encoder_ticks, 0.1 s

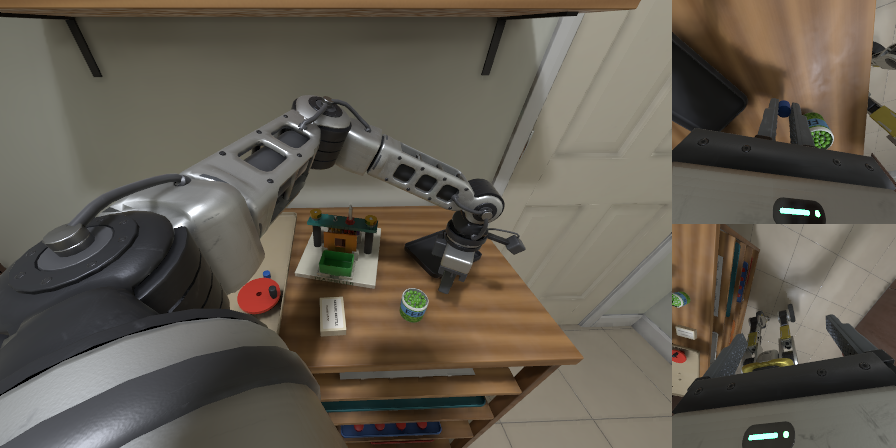R joints 138 45 -107 107 -53 98 -120, 361 -181 365, 0 0 -100, 0 -100 0, 110. L joints 95 38 -116 84 -83 68 -22, 500 219 57, 0 0 -100, -91 -41 0, 17. Torso joints 446. Base. Head 53 37. Camera 92 69 494, 48 64 -60, 80 -60 0
3621,2557,828,3269,1444,3159,681,110,3133,2479,724,3009,1104,2819,1800,17,446,0,0,2048,2654,2470

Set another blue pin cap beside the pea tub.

3621,2557,828,3269,1444,3159,682,110,3092,2455,720,2979,1087,2786,1804,0,446,0,0,2048,2653,2470
